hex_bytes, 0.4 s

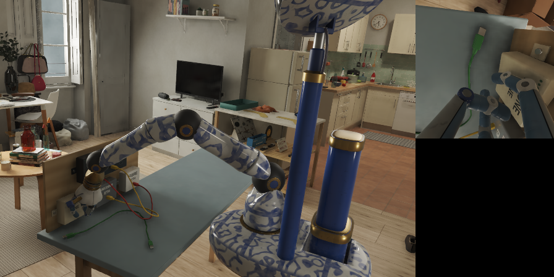R -403 652 1146, -29 93 23, -53 -36 76, 31, tips 0 28 103, 19 11 146, -18 11 146. Base. Camera 710, 2 27 96, 100 -8 0

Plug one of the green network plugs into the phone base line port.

7FA7B07D77E18186D8C7D800800800800800800800800800800800800
